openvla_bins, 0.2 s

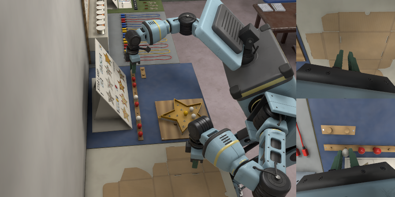R -86 -163 1940, -3 75 67, 36 63 -69, 21. L 188 260 1376, -1 74 67, -13 66 -74, 16. Base. Camera 1222, 1 -74 -67

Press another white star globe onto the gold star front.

138 117 102 128 128 128 22 128 128 128 128 128 128 38 128 128 128
